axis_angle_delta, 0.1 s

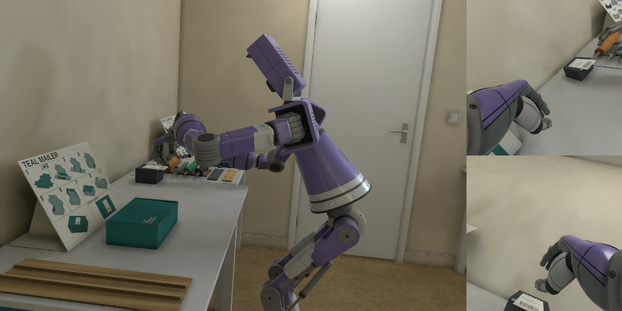R 676 -207 938, 76 49 -43, 46 7 88, 28, tips 15 25 124, 21 68 125, 4 68 125, -13 69 122. L 597 103 960, 5 -11 -99, -98 20 -7, 7, tips 15 -36 124, 21 -58 126, 4 -58 126, -12 -59 122. Base. Camera -126 1618 1314, 27 -95 -19, -96 -28 6

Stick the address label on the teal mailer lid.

right position: 0.0 0.2 -1.5; gripper: 2.8; thumb: 0.0 0.0 0.0; index: 0.0 -0.1 0.0; middle: 0.0 0.0 0.0; ring: 0.0 0.0 0.0
left position: 0.0 0.0 0.0; rotation: 0.32 0.94 0.12 0.1; gripper: 0.8; thumb: 0.0 0.0 0.0; index: 0.0 0.0 0.0; middle: 0.0 0.0 0.0; ring: 0.0 0.0 0.0
base: 0.0 0.0 0.0
